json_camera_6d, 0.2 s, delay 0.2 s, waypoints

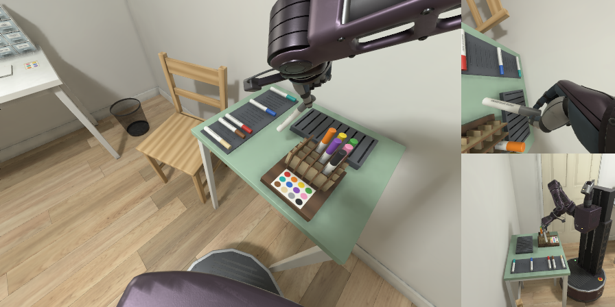R 171 -118 361, 48 54 70, 24 -84 48, 4, tips 12 28 104, 14 51 105, 5 38 53, -8 36 47, -18 35 43. Base. Camera 410, 0 -61 -79
{"arm": {"position": [0.171, -0.118, 0.361], "rotation": [-0.847, 0.065, 0.528, 0.237, -0.842, 0.484], "gripper": 0.004, "thumb": [0.012, 0.028, 0.104], "index": [0.014, 0.051, 0.105], "middle": [0.005, 0.038, 0.053], "ring": [-0.008, 0.036, 0.047], "little": [-0.018, 0.035, 0.043]}, "base": [0.000, 0.000, 0.000]}

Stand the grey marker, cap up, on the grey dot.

{"arm": {"position": [0.166, -0.083, 0.315], "rotation": [-0.719, 0.326, 0.613, 0.112, -0.817, 0.566], "gripper": 0.000, "thumb": [0.014, 0.041, 0.100], "index": [0.015, 0.038, 0.100], "middle": [0.005, 0.038, 0.053], "ring": [-0.008, 0.035, 0.048], "little": [-0.018, 0.035, 0.043]}, "base": [0.000, 0.000, 0.000]}
